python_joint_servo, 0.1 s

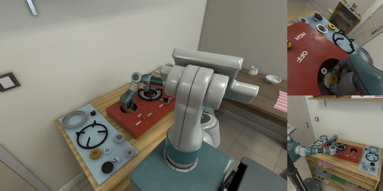R joints 71 56 -71 80 114 -76 -68, 555 -228 903, 0 2 -100, 6 100 2, 10, tips 11 29 125, 21 62 125, 6 45 70, -10 42 62, -22 40 56. Torso joints 657. Base. Camera -24 183 1558, 57 -55 -61, -71 -70 -4
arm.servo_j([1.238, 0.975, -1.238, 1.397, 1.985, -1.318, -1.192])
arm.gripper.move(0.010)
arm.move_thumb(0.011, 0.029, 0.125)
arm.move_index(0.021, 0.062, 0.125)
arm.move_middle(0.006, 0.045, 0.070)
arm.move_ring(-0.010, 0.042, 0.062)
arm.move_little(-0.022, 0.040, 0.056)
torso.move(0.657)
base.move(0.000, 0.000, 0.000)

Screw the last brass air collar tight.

arm.servo_j([1.238, 0.976, -1.238, 1.398, 1.985, -1.317, -1.191])
arm.gripper.move(0.000)
arm.move_thumb(0.020, 0.043, 0.120)
arm.move_index(0.018, 0.051, 0.121)
arm.move_middle(0.007, 0.045, 0.069)
arm.move_little(-0.021, 0.040, 0.055)
